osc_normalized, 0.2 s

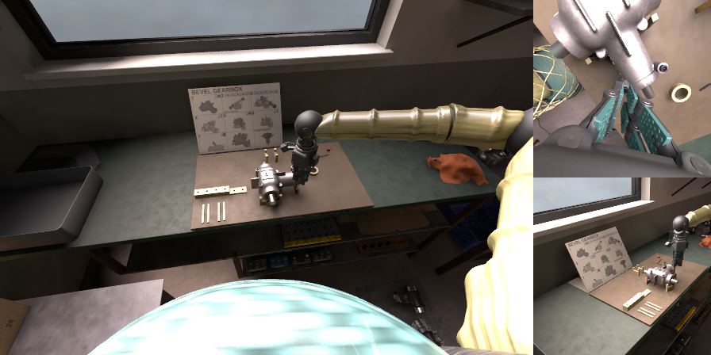R 661 -147 123, 0 0 -100, 76 -65 0, 9. Base. Head -2 49. Camera 128 -3 735, 66 -2 -75, -3 -100 0

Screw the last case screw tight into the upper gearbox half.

[-0.002, 0.004, 0.000, 0.000, -0.001, -0.058, 1.00, 0.000, 0.000, 0.000, 0.000, 0.000]
